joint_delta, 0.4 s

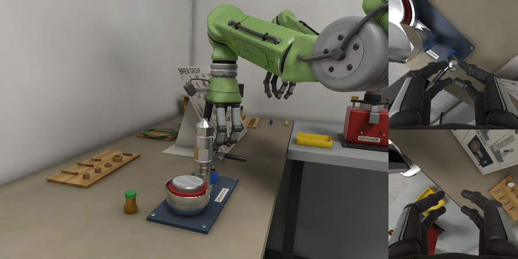R joints 35 -18 75 61 107 163 98, 404 -424 170, 0 0 -100, 90 -43 0, 31, tips 18 -23 146, 18 24 147, -18 24 147, -18 -24 147. L joints -22 -53 80 80 129 137 -65, 338 93 103, 0 0 -100, 81 -58 0, 22, tips 18 19 146, 18 -19 147, -18 -9 143, -18 9 143. Torso joints 797. Base. Camera -9 682 287, 57 -79 -22, -81 -59 3

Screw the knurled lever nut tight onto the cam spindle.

R500500501499499501500501t500500500i500500500m500500500r500500500 L503578429525457555944504t500501500i500497500m500489503r500511503 B500500500
